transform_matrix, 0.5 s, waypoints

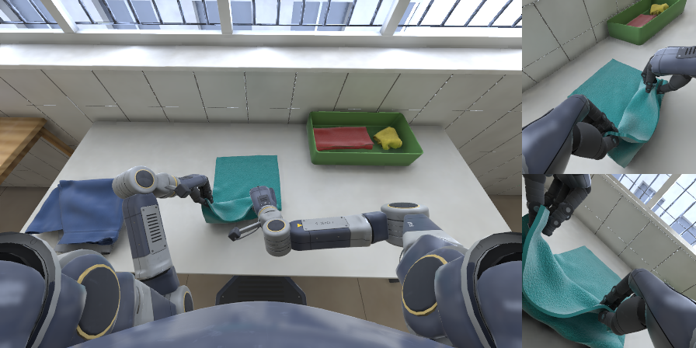R 380 16 855, 29 7 -95, 93 23 30, 2, tips 16 34 125, 22 51 126, 4 52 126, -13 48 122, -28 48 109. L 363 173 903, -25 -26 -93, -91 39 13, 0, tips 16 -38 125, 21 -50 126, 2 -48 126, -13 -47 122, -27 -49 109. Base. Head 0 58. Camera 102 0 1488, 53 0 -85, 0 -100 0
right matrix: -0.238 0.927 0.290 0.380 0.971 0.226 0.074 0.016 0.003 0.299 -0.954 0.855; gripper: 0.002; thumb: 0.016 0.034 0.125; index: 0.022 0.051 0.126; middle: 0.004 0.052 0.126; ring: -0.013 0.048 0.122; little: -0.028 0.048 0.109
left matrix: -0.332 -0.909 -0.250 0.363 -0.881 0.394 -0.262 0.173 0.337 0.134 -0.932 0.903; gripper: 0.000; thumb: 0.016 -0.038 0.125; index: 0.021 -0.050 0.126; middle: 0.002 -0.048 0.126; ring: -0.013 -0.047 0.122; little: -0.027 -0.049 0.109
base: 0.000 0.000 0.000
head: 0.000 1.011

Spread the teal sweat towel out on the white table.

right matrix: -0.239 0.954 0.179 0.352 0.971 0.235 0.043 -0.006 -0.001 0.184 -0.983 0.885; gripper: 0.000; thumb: 0.020 0.070 0.108; index: 0.018 0.030 0.116; middle: 0.005 0.042 0.121; ring: -0.013 0.047 0.122
left matrix: -0.360 -0.905 -0.226 0.347 -0.871 0.413 -0.268 0.168 0.336 0.100 -0.937 0.903; thumb: 0.019 -0.071 0.108; index: 0.019 -0.030 0.116; middle: 0.005 -0.037 0.120
